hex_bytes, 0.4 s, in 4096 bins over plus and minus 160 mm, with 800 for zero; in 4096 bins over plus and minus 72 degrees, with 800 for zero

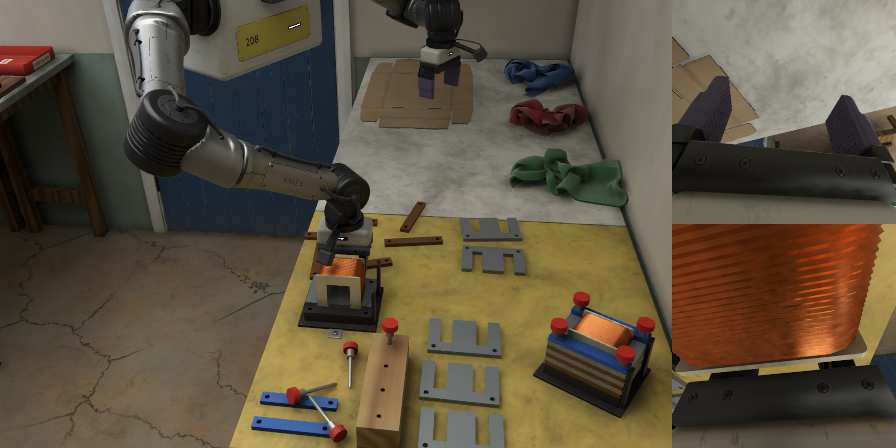R -12 754 1025, 0 100 0, -99 0 16, 50. L 226 614 1570, 0 100 0, -67 0 -74, 94. Base. Camera 793, -2 54 84, 100 4 0

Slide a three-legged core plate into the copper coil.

78280C7788007FF81D769800800800800800800000800800800
